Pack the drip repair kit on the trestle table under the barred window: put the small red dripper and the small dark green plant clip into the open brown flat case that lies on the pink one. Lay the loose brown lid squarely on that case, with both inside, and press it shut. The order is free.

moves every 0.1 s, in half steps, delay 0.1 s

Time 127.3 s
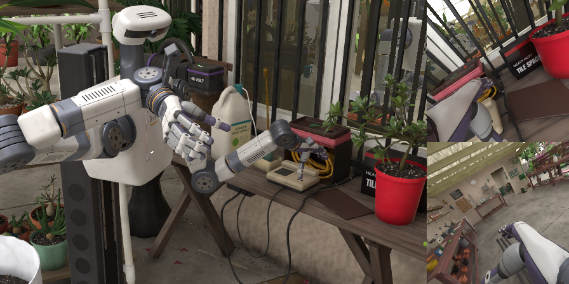C521 R504589496588535469469493405096t515488623i521606624m504606625r487607622l472604602e401596496 L597697700524597505428521434096t515528614i521378614m504378615r487377611l472382592e496700693

L596568468504528529500
L590568470503526527500
L576562475502522522500
L559556479502518518500
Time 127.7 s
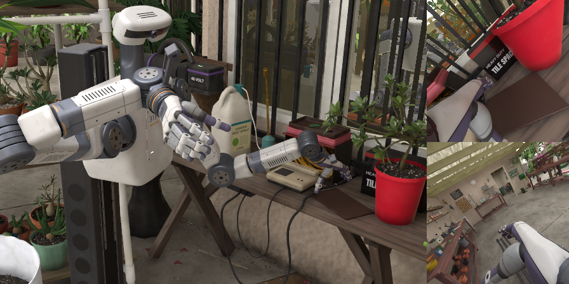C521 R504589496588535469469493405096t515488623i521606624m504606625r487607622l472604602e401596496 L614711693505600505414507449096t515528614i521378614m504377615r487377611l472382592e511694692

L538544489500512511500
L524534494500506504500
L511518500
hold
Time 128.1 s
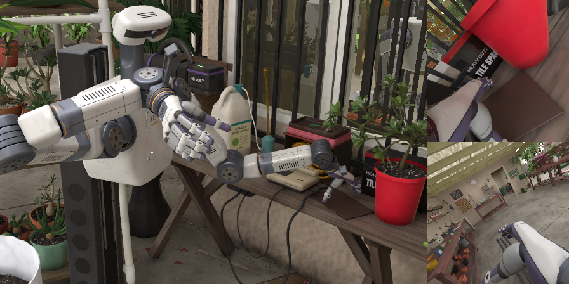C521 R504589496588535469469493405096t515488623i521606624m504606625r487607622l472604602e401596496 L621720691498600506410501456096t515528614i521378614m504377615r487377611l472382592e519689690

hold
hold
L501508503
L503518503
L503522503
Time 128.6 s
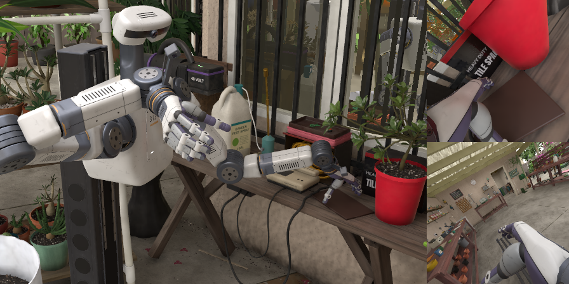C521 R504589496588535469469493405096t515488623i521606624m504606625r487607622l472604602e401596496 L621720691499600506410502456096t515528614i521378614m504377615r487377611l472382592e519689690

L502520501
L500516500
L500516500
hold
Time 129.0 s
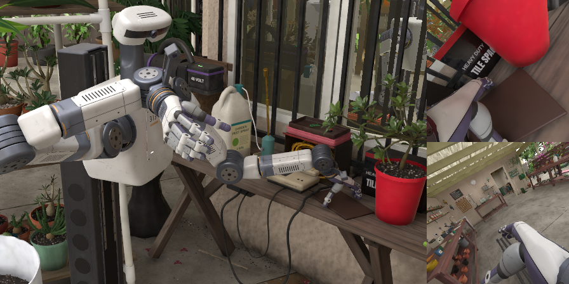C521 R504589496588535469469493405096t515488623i521606624m504606625r487607622l472604602e401596496 L621724692499600506410501456096t515528614i521378614m504377615r487377611l472382592e518689690

hold
hold
L500500500t501495504i500505504m500505504r500505504l500503503
L500498500
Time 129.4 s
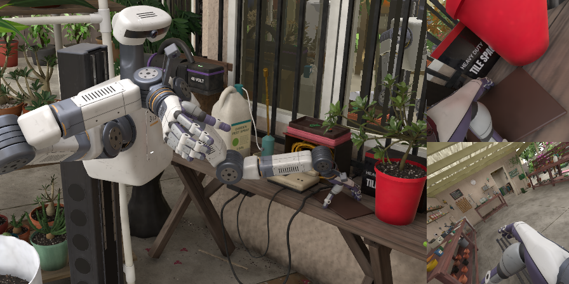C521 R504589496588535469469493405096t515488623i521606624m504606625r487607622l472604602e401596496 L621725692498600506410501456096t515528614i521378614m504377615r487377611l472383592e518689690

L500496500t500495503r500505504
L501498498500498500500t500489504i500504501m500504500
L497498490500494500500t501478507i500510503m500506501
L494500481500490500500t501472508i500514504m500508501r500504502l500503503
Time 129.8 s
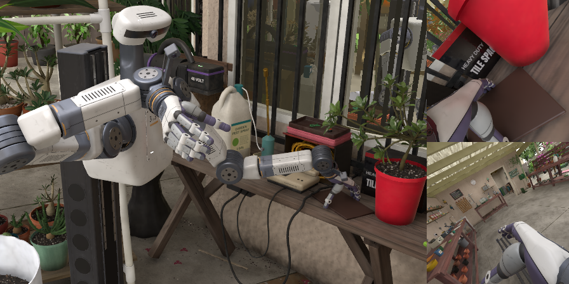C521 R504589496588535469469493405096t515488623i521606624m504606625r487607622l472604602e401596496 L621724691498600506411501455096t514523617i521383617m504382618r488382616l472385595e519689689

L491500473500486500500t503476507
L490500469500482500500i499514505m500508502r500505502l500503503
L489500466500480500500t503480506
L490500464500480500500t502482505i500512505m500507502
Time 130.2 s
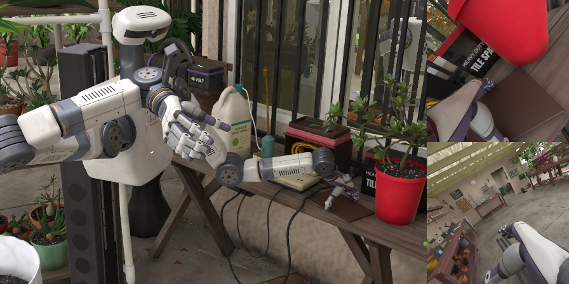C521 R504589496588535469469493405096t515488623i521606624m504606625r487607622l472604602e401596496 L619724686497600506416501446096t515520618i521383617m504383618r487383616l472389597e519690685

L490500464503482499500t501484505i500511505m500506502
L490500464503482499500t500486504i500508503m500504501r501502501
L490500464500482500500t500489504i500506503m500503501e506494483
L490502464500482500500t501493503i500505502m500502501r500501500e510492495
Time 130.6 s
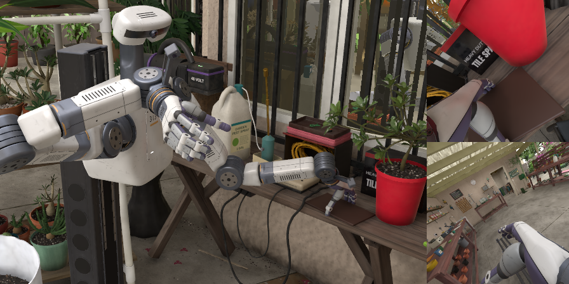C521 R504589496588535469469493405096t515488623i521606624m504606625r487607622l472604602e401596496 L617724679497600506424502436096t514521618i521384617m504383618r488384616l472391599e519690679

L490500470502482501500t500496502i500504502m500501501e512492502
L487500472502484501500t499498500i500503501e510494502
L483500472500490500500t499499500i500502501r500499500e501500498
L478500473t499500499i500501500m500500499e491506495
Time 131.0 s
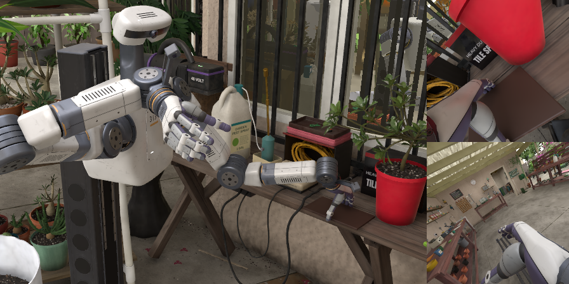C521 R504589496588535469469493405096t515488623i521606624m504606625r487607622l472604602e401596496 L615724673496600506431502427096t516522617i521383617m504383619r487384616l472391599e521689678

L478500474t499502499e488508498
L482500480r500501501e493506502
L489500489t500499501i500503502m500501501r500502501e497502503
Lt500494503i500505502m500502501r500503501e499500502
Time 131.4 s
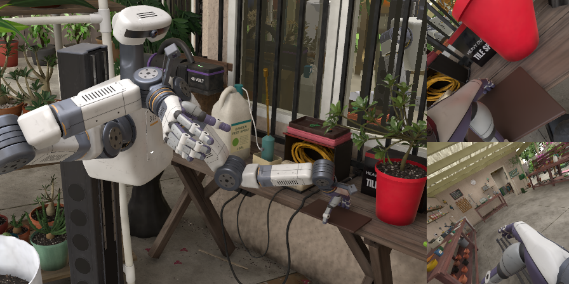C521 R504589496588535469469493405096t515488623i521606624m504606625r487607622l472604602e401596496 L611724668497600506432502427096t515523616i521383617m504382618r487383616l472391599e519690678

Lt500488504i500507503m500503501r500504501
L500500500t500490503r500503501
Li500506503m500503501r500502501l500501500
Lt499496502i500503502m500502501r500501500
L499502497t499501500i500501500m500501500r500501500l500499500
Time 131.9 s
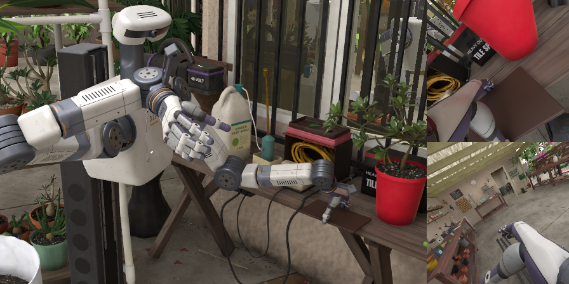C521 R504589496588535469469493405096t515488623i521606624m504606625r487607622l472604602e401596496 L610724668496600506432502427096t516521618i521383617m504383618r487384617l472391599e519690678

L499504497503500497500t500504498i500499498m500498498r500498499l500496497
L499506497507500494500t505503498r500498499l500496497
L500508500507500494500t500502499i500499499l500497498
L504506506t499500499m500500501
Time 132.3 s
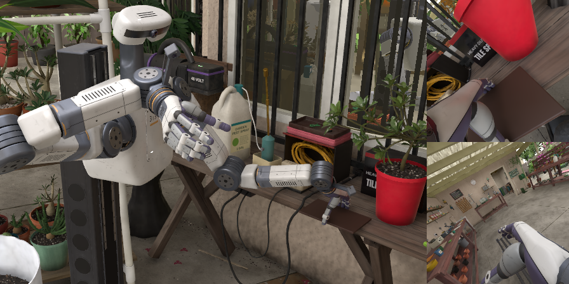C521 R504589496588535469469493405096t515488623i521606624m504606625r487607622l472604602e401596496 L610725668498600508432505427096t516525616i521382616m504382617r487383616l472390598e518691678

L507506509503500497500m500501501
L507504509503500497500t498500500
L505506504506502496500
L503506503506502496500t499500500
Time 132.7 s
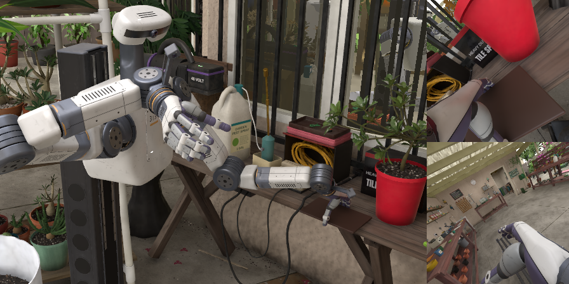C521 R504589496588535469469493405096t515488623i521606624m504606625r487607622l472604602e401596496 L612726669501599511432508427096t515525615i521381616m504382618r487382615l472388597e518691679

hold
hold
L500504500
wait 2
Li500498499m500504503r500504502
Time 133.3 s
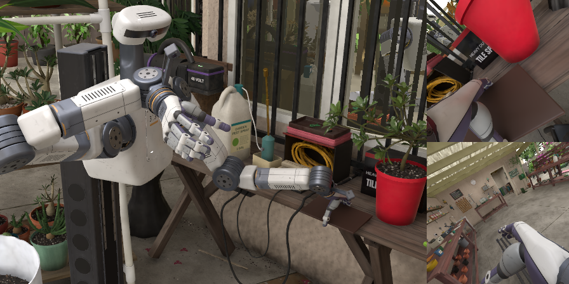C521 R504589496588535469469493405096t515488623i521606624m504606625r487607622l472604602e401596496 L612726670503599513432512428096t515525615i521381615m504382618r487382615l472388597e517691679

L499502502
L499500502m500501501r500501500
Lt500496502i500501501m500498499r500501500
L502498501t500492504i500504502m500499499
L502496501
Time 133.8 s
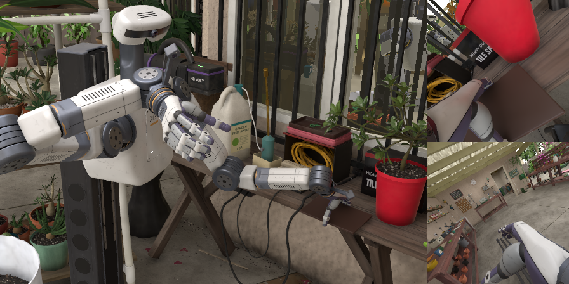C521 R504589496588535469469493405096t515488623i521606624m504606625r487607622l472604602e401596496 L612726670503599513432512428096t515525616i521379615m504384619r487383615l472388597e517691679

L505492504t500493503i500504502m500502500l500501501
L506488507
L507488509495498502500
L507490509492498505500m500501501
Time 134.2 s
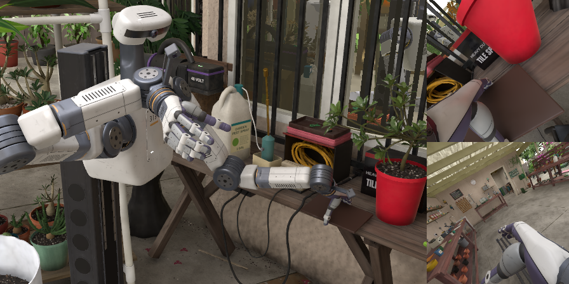C521 R504589496588535469469493405096t515488623i521606624m504606625r487607622l472604602e401596496 L613725670503599513432511428096t515522617i521381615m504384619r487382615l472389598e518691679

L508488514486498508500
L508488514484500509500t499495502
L508490514486500508500
L505492508491500507500
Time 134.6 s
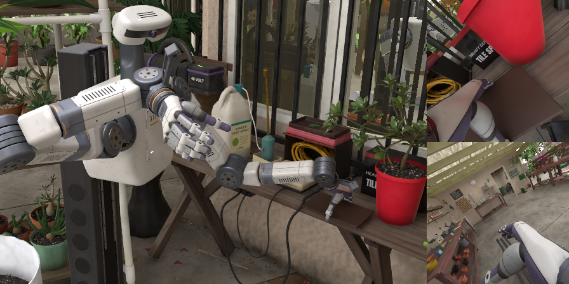C521 R504589496588535469469493405096t515488623i521606624m504606625r487607622l472604602e401596496 L614722672498600505432502427096t516522617i521381615m504383619r487382615l472390598e520689680

L502496505
L501498503497498501500
hold
hold
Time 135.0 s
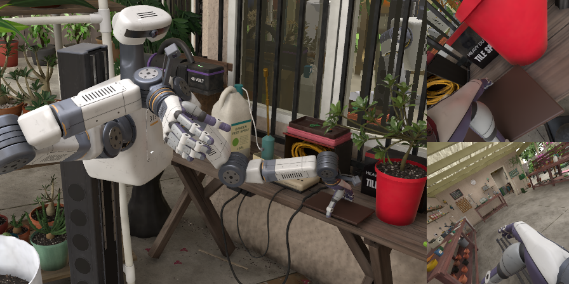C521 R504589496588535469469493405096t515488623i521606624m504606625r487607622l472604602e401596496 L615722674495600500432497426096t515522617i521381615m504383619r487382615l472390598e522688680

Lm500502500r501503501
L498492499
L493482497
L480474497
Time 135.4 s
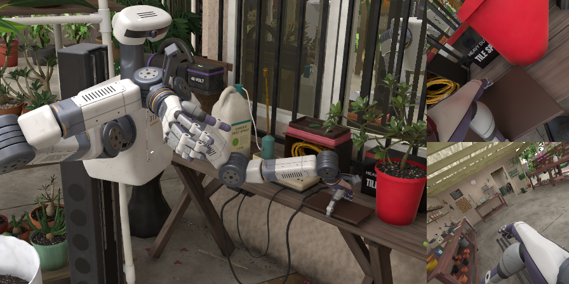C521 R504589496588535469469493405096t515488623i521606624m504606625r487607622l472604602e401596496 L614721674495600500433497426096t515522617i521381615m504384619r487383615l472390598e522688680

L465470496
L445468492
L423466488
L407464493e447534523
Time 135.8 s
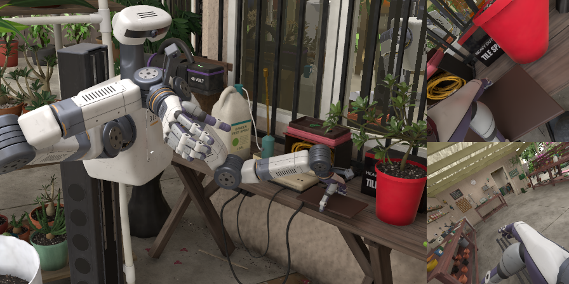C521 R504589496588535469469493405096t515488623i521606624m504606625r487607622l472604602e401596496 L606715672495600500433497426096t515522617i521381615m504384619r487383615l472390598e518690681

L398462504t498496502
L401462529
L418464559
L436468585
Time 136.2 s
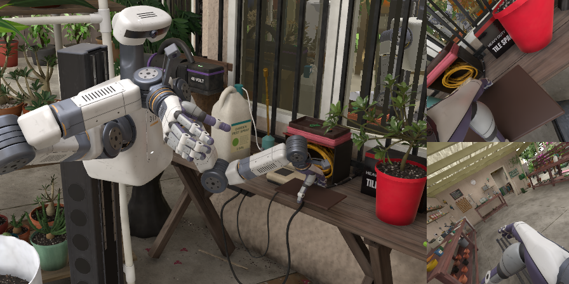C521 R504589496588535469469493405096t515488623i521606624m504606625r487607622l472604602e401596496 L587707675496600500433497426096t514523617i521381616m504384619r487383615l472390598e507697687

L457470603t501495501i500502501
L476468609
L491460608e492484567
L504452604
